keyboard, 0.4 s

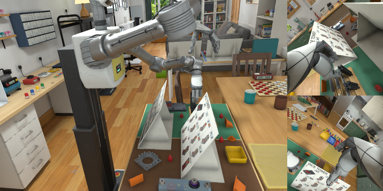R 274 242 1042, 0 100 0, 99 0 -16, 104, tips 9 -10 133, 25 112 135, 7 113 135, -11 113 131. L 273 582 1201, 0 100 0, 10 0 100, 36, tips 14 -25 134, 26 -77 135, 7 -77 135, -11 -43 71. Base. Camera 769, -3 40 91, 100 8 0

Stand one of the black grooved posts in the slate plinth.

L> d1 f12 w2 q1
